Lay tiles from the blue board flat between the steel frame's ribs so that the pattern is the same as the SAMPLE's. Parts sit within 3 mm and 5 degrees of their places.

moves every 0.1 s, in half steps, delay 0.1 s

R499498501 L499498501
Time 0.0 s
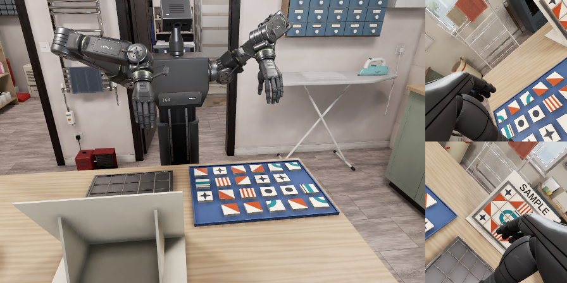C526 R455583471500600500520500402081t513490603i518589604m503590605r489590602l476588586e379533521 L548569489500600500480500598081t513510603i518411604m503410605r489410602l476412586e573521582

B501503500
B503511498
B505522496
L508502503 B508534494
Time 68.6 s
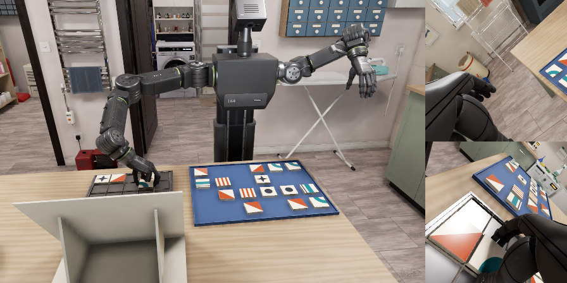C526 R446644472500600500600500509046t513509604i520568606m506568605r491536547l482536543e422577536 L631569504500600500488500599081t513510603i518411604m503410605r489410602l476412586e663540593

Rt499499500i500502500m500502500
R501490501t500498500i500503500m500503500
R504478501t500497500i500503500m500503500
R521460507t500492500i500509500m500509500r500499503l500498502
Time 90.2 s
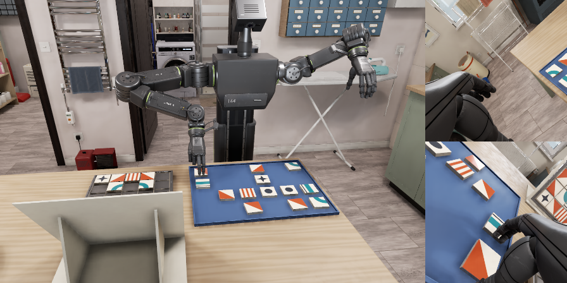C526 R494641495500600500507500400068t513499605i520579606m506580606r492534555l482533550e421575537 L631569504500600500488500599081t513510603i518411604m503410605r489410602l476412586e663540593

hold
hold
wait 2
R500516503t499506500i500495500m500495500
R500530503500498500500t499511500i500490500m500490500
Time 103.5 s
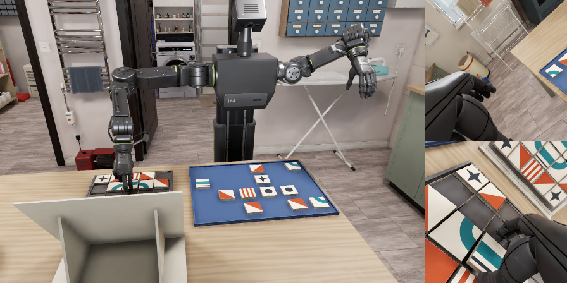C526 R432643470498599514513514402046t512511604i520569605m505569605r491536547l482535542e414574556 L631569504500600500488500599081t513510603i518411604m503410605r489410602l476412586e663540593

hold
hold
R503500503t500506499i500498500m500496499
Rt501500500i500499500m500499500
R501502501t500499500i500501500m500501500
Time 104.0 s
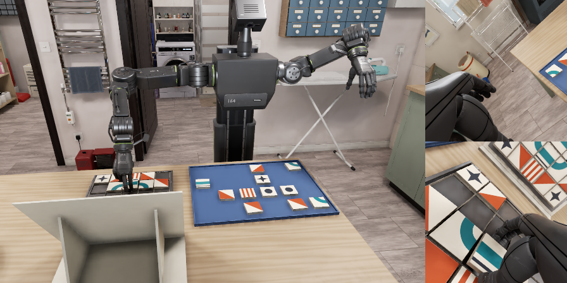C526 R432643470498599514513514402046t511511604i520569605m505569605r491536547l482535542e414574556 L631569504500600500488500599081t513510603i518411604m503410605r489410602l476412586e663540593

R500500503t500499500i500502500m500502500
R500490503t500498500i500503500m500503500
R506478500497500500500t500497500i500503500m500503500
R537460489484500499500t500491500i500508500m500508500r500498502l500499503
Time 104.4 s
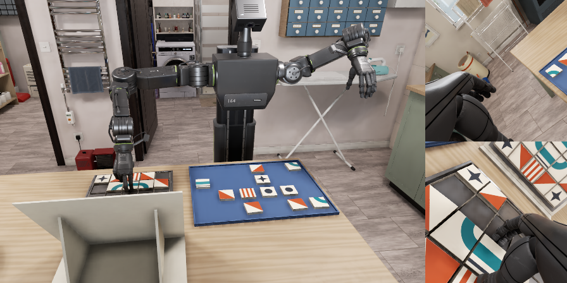C526 R432643470498599514513514402050t512509604i520571605m505571605r491536547l482535542e414574556 L631569504500600500488500599081t513510603i518411604m503410605r489410602l476412586e663540593

R571452474469500497500t501491500r500498503l500499502
R599466466456500496500r500499505l501498505
R607486463453500493500t501497500r500499504l500499502
R582500474465498493500l501498503
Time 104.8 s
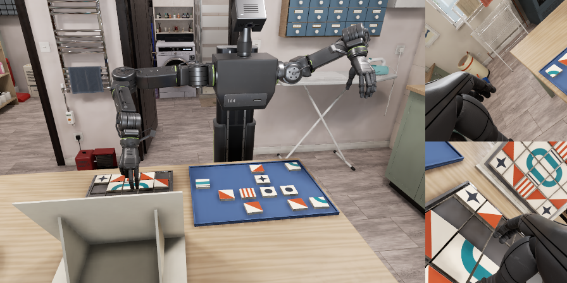C526 R441637466499600501512502401066t512500605i520579605m505579605r491534550l482534545e413574557 L630569504500600500488500599081t513510603i518411604m503410605r489410602l476412586e663540593

R548502486r500500502l501499502
Rr500500502l501499502
hold
Rr500500502l500500501
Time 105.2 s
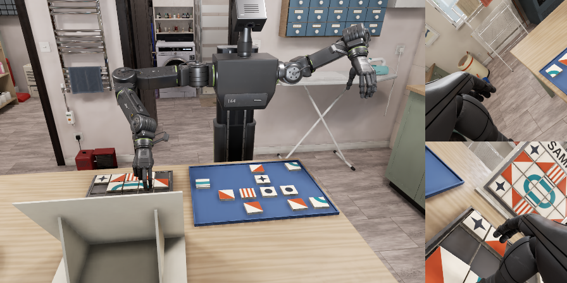C526 R451637462502599486513486402068t513499605i520579605m505579605r491534554l482532549e414574555 L631569504500600500488500599081t513510603i518411604m503410605r489410602l476412586e663540593

hold
R500504503
R500514503l500501501
R500520503
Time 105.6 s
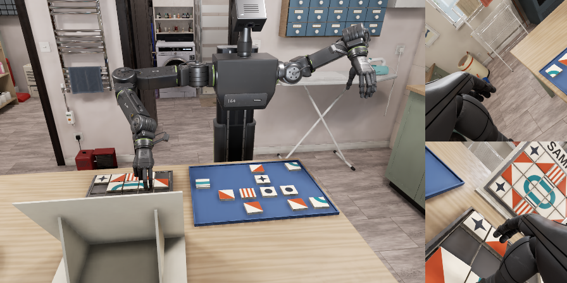C526 R451638462502599486513486402068t513499605i520579605m505579605r491534555l482532549e414574555 L631569504500600500488500599081t513510603i518411604m503410605r489410602l476412586e663540593

R501520501
R506514503
R508506503
R513502504
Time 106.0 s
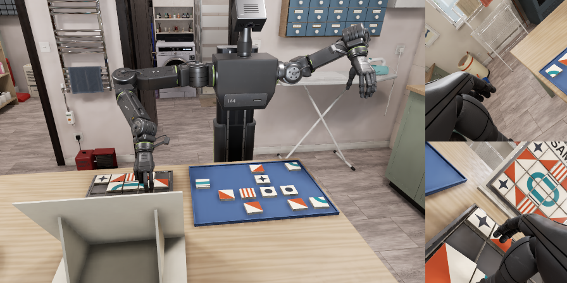C526 R451641462502599486513486402068t513499605i520579605m505579605r491534556l482533550e414574554 L631569504500600500488500599081t513510603i518411604m503410605r489410602l476412586e663540593

R514498503
R514498503
hold
hold
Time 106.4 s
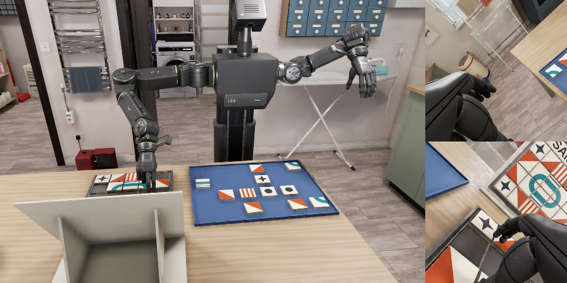C526 R454641463502599486513486402068t513499605i520579605m505579605r491534556l482533550e415575553 L631569504500600500488500599081t513510603i518411604m503410605r489410602l476412586e663540593

hold
hold
R500488503
R503476503
R517466508503500500500
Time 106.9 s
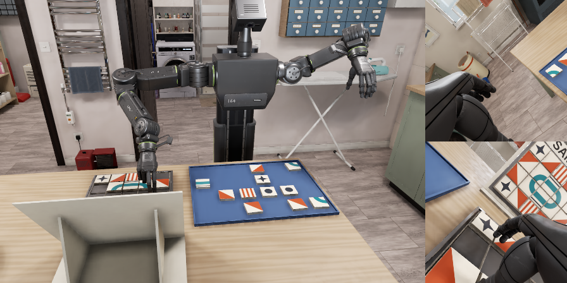C526 R454640463502599486513486402068t513499605i520579605m505579605r491534556l482533550e415575553 L631569504500600500488500599081t513510603i518411604m503410605r489410602l476412586e663540593

R540462514507502501500
R576466522513502501500
R609476532516504501500
R630488539516504501500
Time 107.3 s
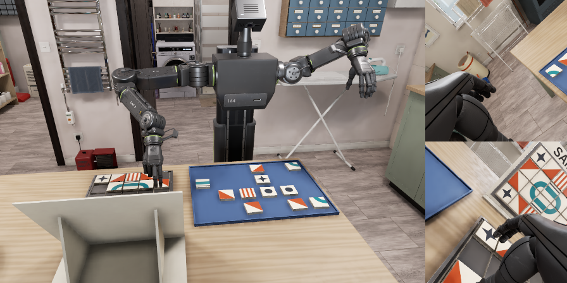C526 R464635466501600491512491401067t513499605i520579605m505579605r491534556l482533550e415574550 L630569504500600500488500599081t513510603i518411604m503410605r489410602l476412586e663540593

R639498542516504501500e532492416
R642506545513504501500
R636514545510504501500
R610532536
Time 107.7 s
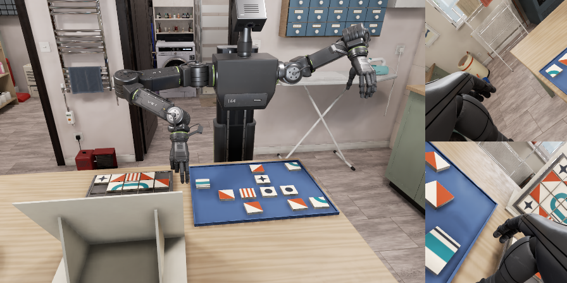C526 R483635472500600498510498400067t513499605i520579605m505579605r491534556l482533550e419573540 L631569504500600500488500599081t513510603i518411604m503410605r489410602l476412586e663540593

R578544527
R542538517500502500500
R518522510
hold
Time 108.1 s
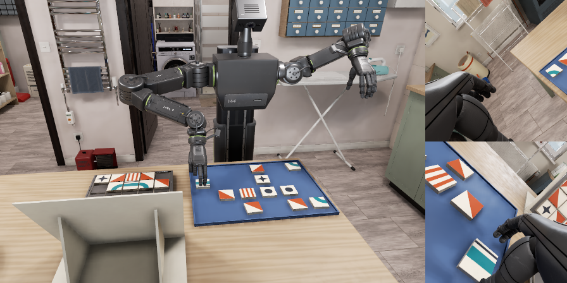C526 R496641476500600500508500400067t513499605i520579605m505579605r491534556l482533550e427576529 L631569504500600500488500599081t513510603i518411604m503410605r489410602l476412586e663540593

R500502503
hold
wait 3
R497498500
hold
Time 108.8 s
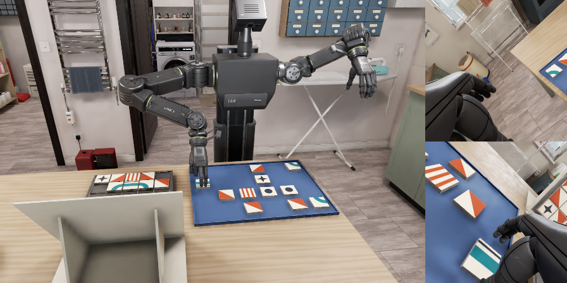C526 R496642476500600500508500400067t513499605i520579605m505579605r491534556l482533550e427576528 L631569504500600500488500599081t513510603i518411604m503410605r489410602l476412586e663540593

hold
hold
R499514501t500503500i500496500m500497500
R499528501t500508500i500490500m500491500
R499532501t500512500i500488500m500488500
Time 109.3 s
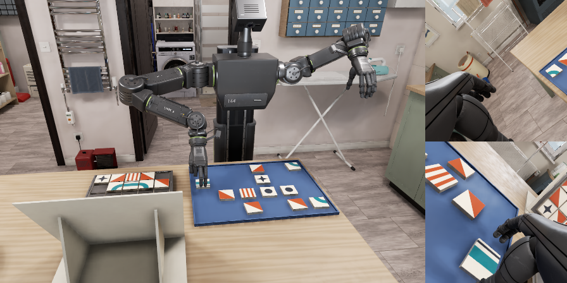C526 R496642476500600500508500400065t513500605i520577605m505578605r491534556l482533550e427577528 L631569504500600500488500599081t513510603i518411604m503410605r489410602l476412586e663540593

R499524501t500503500i500498500m500499500
R500512503t500507500i500497500m500497500r500500499l500500499
R500506503t500499500i500497500m500497500r501500500l501500500
Rt500504500i500496500m500496500
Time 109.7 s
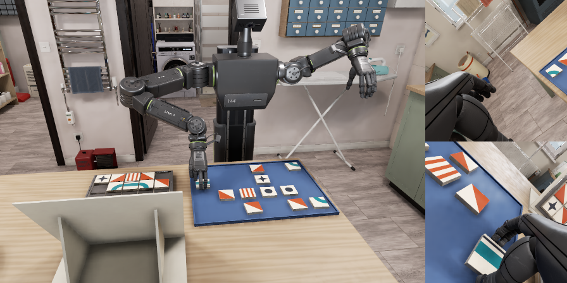C526 R496646476500600500508500400051t513507605i520571605m505572605r491534555l482533550e428578528 L631569504500600500488500599081t513510603i518411604m503410605r489410602l476412586e663540593

Rt500507500i500495500m500495500r500500498l500500499
Rt501513499i500495500m500495499l500500498
R499498501t501512499
R499486501t501513498i499493499m500494499r500500498l501500498
R497470500r500500498l501500498e497484503
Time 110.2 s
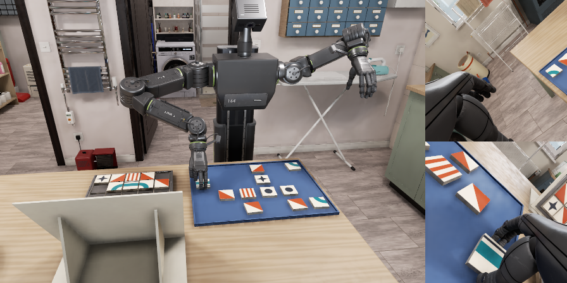C526 R496646476500600500508500400046t513510605i520568605m505568605r492534553l482533548e428578528 L631569504500600500488500599081t513510603i518411604m503410605r489410602l476412586e663540593

R482450496r500500498e487474516
R462436490m500494499r500500498l500500498e473466533
R429442480501498499500
R401454472r500500498l500500498
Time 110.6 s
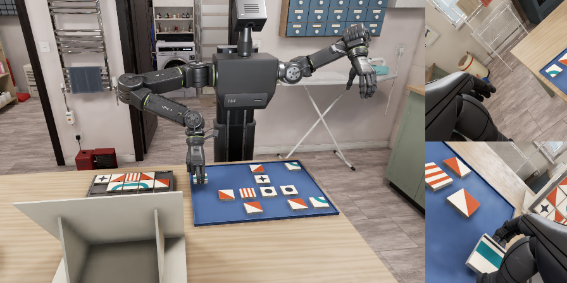C526 R491638474500600500508500400046t513510604i520568605m505568605r492534551l482533546e424573532 L631569504500600500488500599081t513510603i518411604m503410605r489410602l476412586e663540593

R378470464504498499500
R365480460506498500500r500501498l500501498
R358488455507498501500
R356492455507498501500
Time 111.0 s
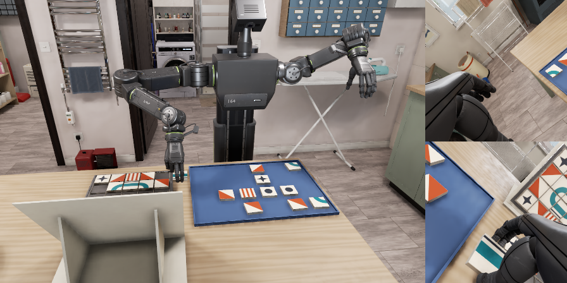C526 R474634469500600503509503400046t513510604i520568605m505568605r492534549l482534544e419572541 L631569504500600500488500599081t513510603i518411604m503410605r489410602l476412586e663540593

R356496455508498503500
R357500457510498501500r500501499l500501499
R365504460511498503500
R381510464510498501500e504496484
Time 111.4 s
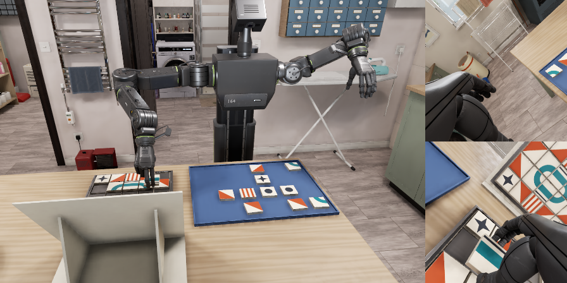C526 R448634460500600509511509401046t513510604i520568605m505568605r492535548l482535543e416573547 L631569504500600500488500599081t513510603i518411604m503410605r489410602l476412586e663540593

R407520472508498503500e507498476
R432528480506498503500r499501499e507498476
R462524490
hold
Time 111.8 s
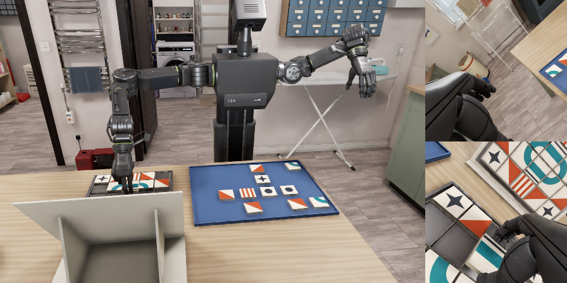C526 R435638456499599514512514402046t513510604i520568605m505568605r491536547l482535543e418572544 L630569504500600500488500599081t513510603i518411604m503410605r489410602l476412586e663540593

R494502500
hold
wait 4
R503498503
hold
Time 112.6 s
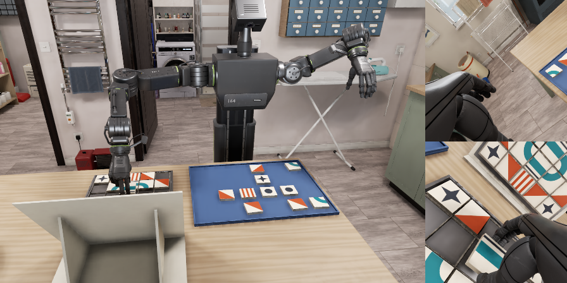C526 R434639456498599513512514402046t513510604i520568605m505568605r491536547l482535542e418572544 L631569504500600500488500599081t513510603i518411604m503410605r489410602l476412586e663540593

R503498503
hold
hold
R500512503
R500524503
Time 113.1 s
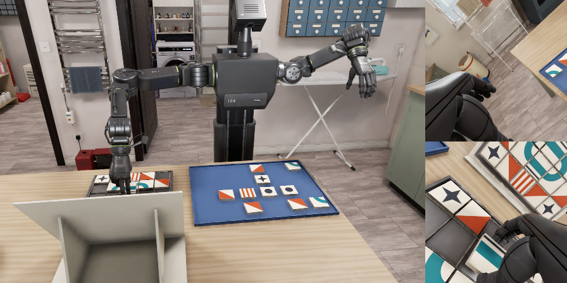C526 R434639456498599513512514402046t513510604i520568605m505568605r491536547l482535542e418572544 L631569504500600500488500599081t513510603i518411604m503410605r489410602l476412586e663540593

R500528503
R500522503
R500512503
hold
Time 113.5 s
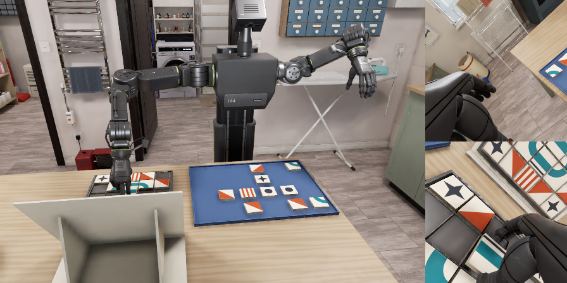C526 R434643456498599514512514402046t513510604i520568605m505568605r491536547l482535542e418573543 L631569504500600500488500599081t513510603i518411604m503410605r489410602l476412586e663540593

hold
hold
R501500501t500510499i500495500m500495499
R501502501t500503500i500498500m500498500
Rt500499500i500501500m500501500
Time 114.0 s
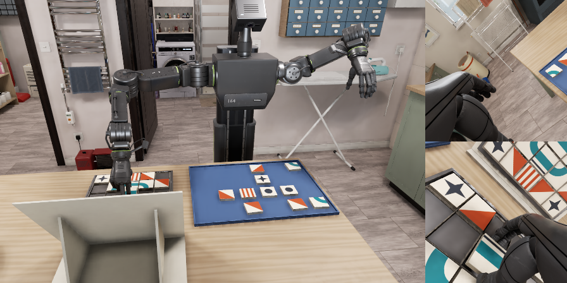C526 R434643456498599513512513402046t513510604i520568605m505568605r491536547l482535542e418573543 L631569504500600500488500599081t513510603i518411604m503410605r489410602l476412586e663540593

R500498503t500499500i500501500
R500490503t500498500i500502500m500502500
R503478503t500498500i500503500m500503500
R521462501t500495500i500506500m500506500r500499501l500500501
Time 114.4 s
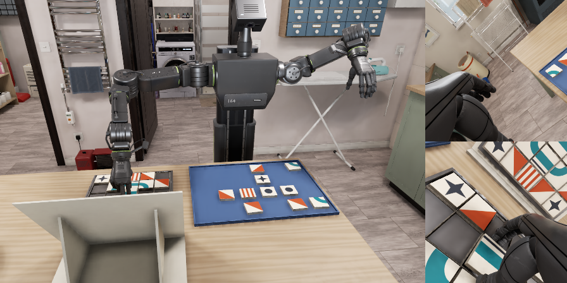C526 R434643456498599513512513402049t512508604i520569605m505569605r491536547l482535542e418573543 L631569504500600500488500599081t513510603i518411604m503410605r489410602l476412586e663540593

R544450498t500492500i500509500m500509500
R578452498497502500500r500498505l500499503
R607462497496502499500r500499504l501498505
R634474495493502499500
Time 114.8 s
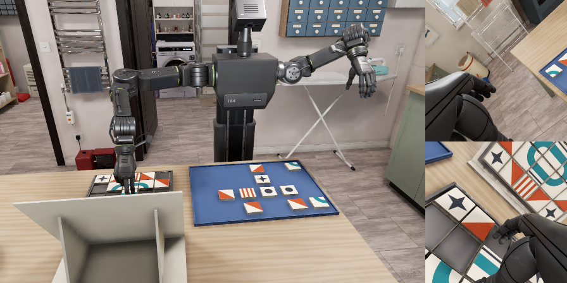C526 R440637456498599513511513402064t512501604i520578605m505578605r491535548l481535544e418572543 L630569504500600500488500599081t513510603i518411604m503410605r489410602l476412586e663540593

R648484495493500499500r500500502l500500502e528490449
R657490495493500499500r500500502l500500501e537490435
R658492494493500499500l500500501e546490425
R660496495r500500502l501499502e555494419
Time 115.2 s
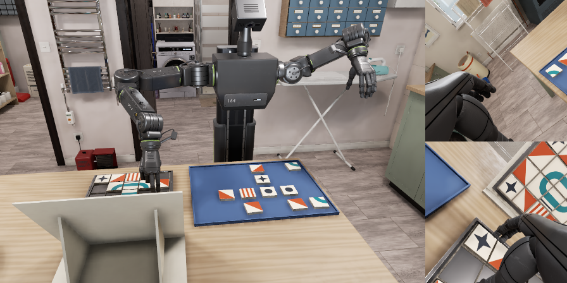C526 R465634455499600509511509401067t512499604i520579605m505579605r491534553l482533548e423570534 L631569504500600500488500599081t513510603i518411604m503410605r489410602l476412586e663540593

R660496495493502499500e562496418
R660498495r500500502e576494412
R660498495493502499500l500500501
R660498495
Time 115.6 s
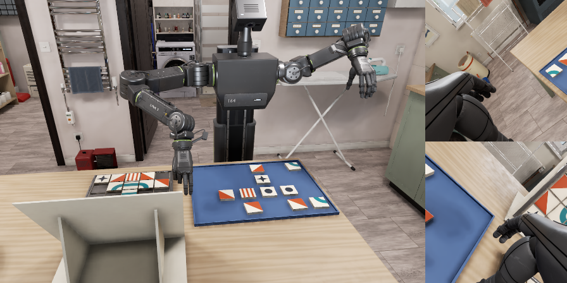C526 R491633453499600506510506401067t512499604i520579605m505579605r491534555l482533550e434569520 L631569504500600500488500599081t513510603i518411604m503410605r489410602l476412586e663540593

R660498495496500499500
R660498495496500499500
R658498494496500499500e621506429
R658500494496502499500e631504436
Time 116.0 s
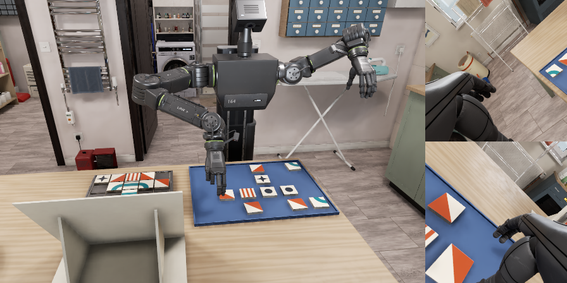C526 R514633452499600504509504401067t512499604i520579605m505579605r491534555l482533550e447570510 L631569504500600500488500599081t513510603i518411604m503410605r489410602l476412586e663540593

R658498494496502499500e636504446
R660498495496502499500e640510456
R660498495496500499500e644516468
R658500494496500499500e647516480
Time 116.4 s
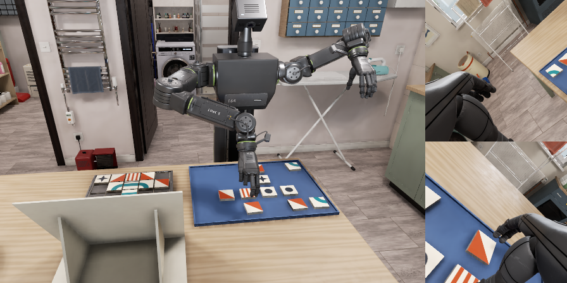C526 R543633451499600502508503400067t512499604i520579605m505579605r491534555l482533550e474572499 L631569504500600500488500599081t513510603i518411604m503410605r489410602l476412586e663540593

R658502494496500499500e656518491
R657502492e658516505
R656504494496502499500e664532519
R644508494e656546533
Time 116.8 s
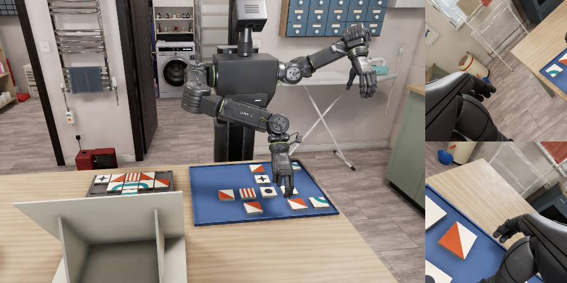C526 R566634449499600502508502400067t512499604i520579605m505579605r491534555l482533550e493574498 L631569504500600500488500599081t513510603i518411604m503410605r489410602l476412586e663540593

R629518495e647562548
R598534498
R568546500
R537540500
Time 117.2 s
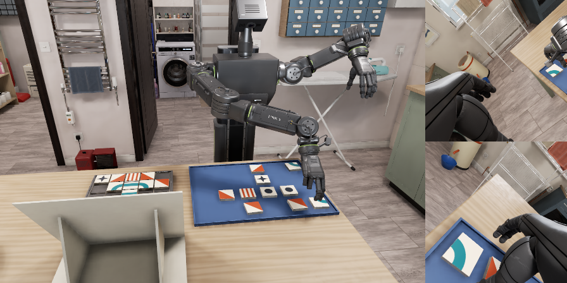C526 R588636448499600501507501400067t512499604i520579605m505579605r491534555l482533550e517581504 L631569504500600500488500599081t513510603i518411604m503410605r489410602l476412586e663540593

hold
hold
hold
hold
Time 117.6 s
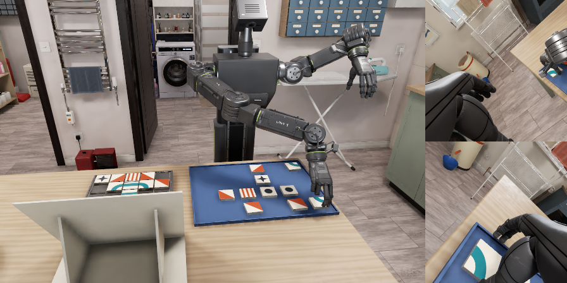C526 R593641448500600500507500400067t512499604i520579605m505579605r491534555l482533550e525585509 L631569504500600500488500599081t513510603i518411604m503410605r489410602l476412586e663540593

hold
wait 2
R493498501
hold
hold
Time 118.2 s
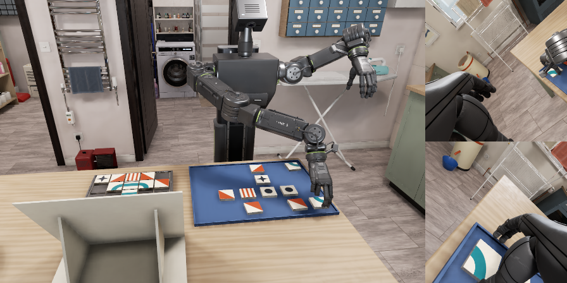C526 R593642448500600500507500400067t512499604i520579605m505579605r491534555l482533550e525585508 L631569504500600500488500599081t513510603i518411604m503410605r489410602l476412586e663540593

hold
hold
R496514501t500503500i500497500m500498500
R497528500t500509500i500492500m500492500
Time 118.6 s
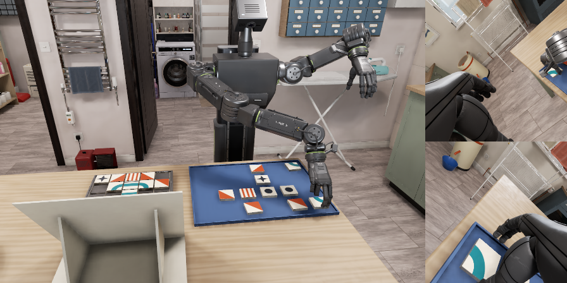C526 R593642448500600500507500400067t512499604i520579605m505579605r491534555l482533550e524585508 L631569504500600500488500599081t513510603i518411604m503410605r489410602l476412586e663540593

R497532500t500510500m500491500
R499524501t500506500i500497500m500497500l500500499
Rt500501500i500498500m500499500l501500500
Ri500495500m500495500
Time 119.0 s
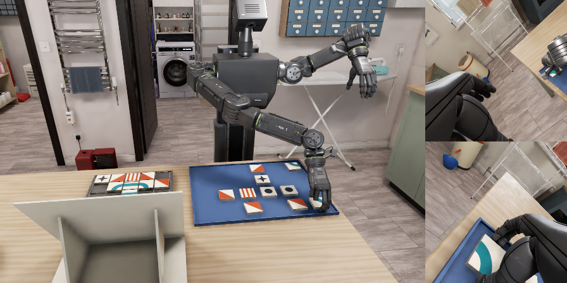C526 R593646448500600500508500400052t513508604i520572605m505572605r491534555l482533550e526588510 L631569504500600500488500599081t513510603i518411604m503410605r489410602l476412586e663540593

Rt500504500i500497500m500497500
R497498503t500510500i500496500m500495500r500500498l500500498
R497486503t501514499i499495500m500495499
R494472503m500494499r500500497e489496494
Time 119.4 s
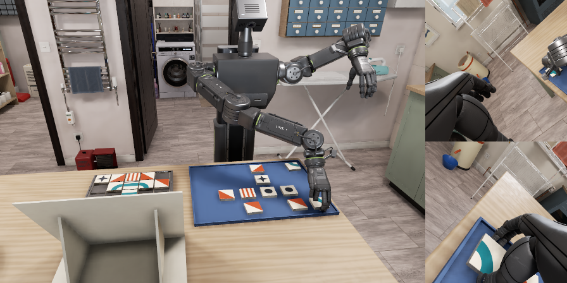C526 R593646448500600500507500400047t512510605i520569605m505569605r491534554l482533549e526588510 L631569504500600500488500599081t513510603i518411604m503410605r489410602l476412586e663540593

R477450503500494500500t501512499i499492500m500493499l501500498
R455436506500484500500i500492499r500500498
R419438507500472500500r500500498l501501498
R388450510501462499500r500500498l500500498
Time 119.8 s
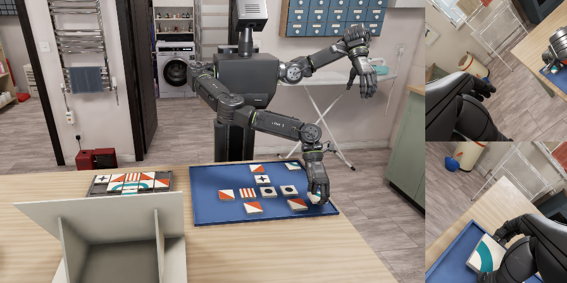C526 R589639448500600500512500401046t513510605i520568605m506568605r492534552l483533547e520586506 L631569504500600500488500599081t513510603i518411604m503410605r489410602l476412586e663540593

R363468513503454500500e315488463
R347478515503452500500i499494500r500500498l500500498e312490480
R340486516503450500500e313486498
R337492516504450501500
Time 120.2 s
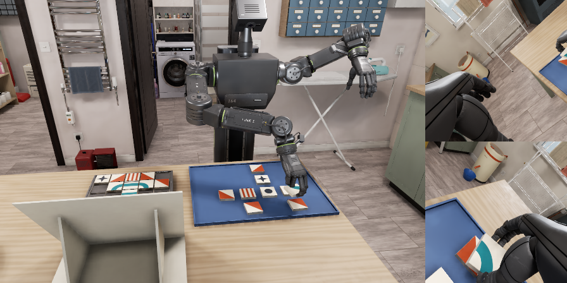C526 R565634450500600500539500408046t513510605i520568605m506568605r492534549l482533545e485583499 L631569504500600500488500599081t513510603i518411604m503410605r489410602l476412586e663540593

R337494516504450501500r500501498l500501499
R337496516504452501500
R339498515504452501500
R339498515506452503500
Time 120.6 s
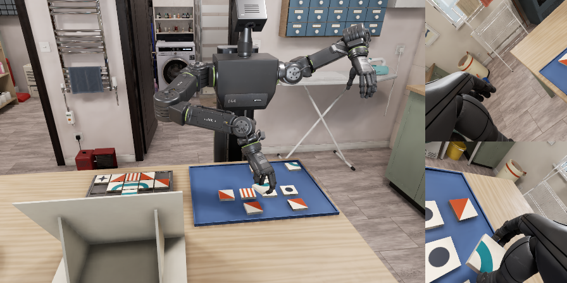C526 R542633452499600501559501419046t513510605i520568606m506568605r492535548l482534544e464582502 L631569504500600500488500599081t513510603i518411604m503410605r489410602l476412586e663540593

R339498515506450503500e383484564
R339498515504450501500
R337498513503450503500
R339498512503452503500
